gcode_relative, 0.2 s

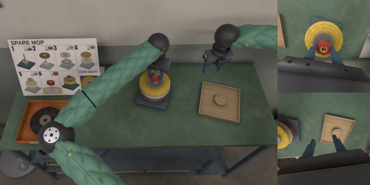R 668 -191 207, 0 0 -100, -20 -98 0, 56. L 751 49 170, -1 0 -100, 58 82 0, 44. Camera 196 329 1007, 50 -18 -85, -35 -94 -1

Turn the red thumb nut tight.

T1 G91 G1 X0.0 Y0.2 Z0.0
T2 G91 G1 X0.0 Y0.2 Z0.0 A0.0 B0.0 C-0.3 S57.3
